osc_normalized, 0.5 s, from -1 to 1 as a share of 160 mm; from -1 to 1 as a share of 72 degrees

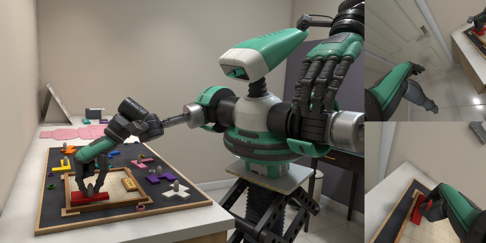R 664 -66 64, 2 -1 -100, 96 -28 3, 3, tips 15 35 124, 16 60 125, 6 45 63, -11 43 56, -22 42 51. L 402 348 308, 0 0 -100, -100 0 0, 96, tips 15 12 123, 21 -106 124, 4 -106 125, -13 -107 122, -28 -104 102. Base. Camera 902 573 348, -63 -76 -16, -77 63 4

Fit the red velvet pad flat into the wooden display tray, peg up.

[0.010, 0.006, -0.084, -0.002, -0.007, 0.000, 1.00, 0.000, 0.000, 0.000, 0.000, 0.000, 0.000, 0.000, 0.000, 0.000, 0.000, 0.000, 0.000, 0.000, 0.000, 0.000, 0.000, 0.000, 0.000, 0.000, 0.000, 0.000, -1.00, 0.000, 0.000, 0.000, 0.000, 0.000, 0.000, 0.000, 0.000, 0.000, 0.000, 0.000, 0.000, 0.000, 0.000, 0.000, 0.000, 0.000, 0.000]
